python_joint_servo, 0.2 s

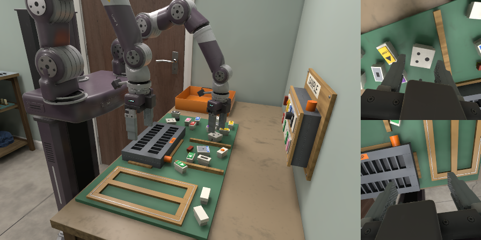R joints -6 0 32 125 0 23 6, 310 -162 163, 0 0 -100, 0 -100 0, 94. L joints -7 48 11 89 -1 33 -21, 503 134 72, -1 1 -100, -48 -88 0, 55. Torso joints 726. Base. Camera 630 -747 481, -28 87 -40, 95 32 3
right.servo_j([-0.108, 0.003, 0.561, 2.184, -0.001, 0.394, 0.108])
right.gripper.move(0.094)
left.servo_j([-0.127, 0.843, 0.184, 1.550, -0.013, 0.571, -0.361])
left.gripper.move(0.055)
torso.move(0.726)
base.move(0.000, 0.000, 0.000)

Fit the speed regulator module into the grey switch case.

left.servo_j([-0.131, 0.879, 0.196, 1.532, -0.013, 0.541, -0.356])
